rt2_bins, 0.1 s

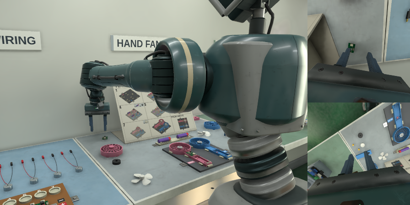R 379 -332 231, 0 0 -100, 0 100 0, 32. L 619 355 59, 4 -1 -100, 14 99 -1, 50. Base. Camera -486 440 417, 93 -30 -21, -31 -95 1

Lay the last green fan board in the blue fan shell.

0 128 128 128 128 128 128 181 130 128 126 128 128 128 139 128 128 128
